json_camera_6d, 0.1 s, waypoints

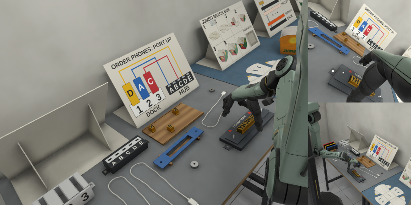R 317 59 874, 12 81 58, -65 -38 66, 115, tips 19 -13 147, 31 123 150, 8 125 150, -13 48 79. Base. Camera 660, -14 -82 -56
{"arm": {"position": [0.317, 0.059, 0.874], "rotation": [-0.748, 0.456, -0.482, -0.653, -0.378, 0.657], "gripper": 0.115, "thumb": [0.019, -0.013, 0.147], "index": [0.031, 0.123, 0.150], "middle": [0.008, 0.125, 0.150], "ring": [-0.013, 0.048, 0.079]}, "base": [0.000, 0.000, 0.000]}

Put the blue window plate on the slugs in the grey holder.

{"arm": {"position": [0.313, 0.060, 0.874], "rotation": [-0.748, 0.457, -0.481, -0.652, -0.374, 0.659], "gripper": 0.103, "thumb": [0.019, -0.004, 0.148], "index": [0.031, 0.119, 0.150], "middle": [0.008, 0.115, 0.150], "ring": [-0.013, 0.048, 0.080]}, "base": [0.000, 0.000, -0.001]}
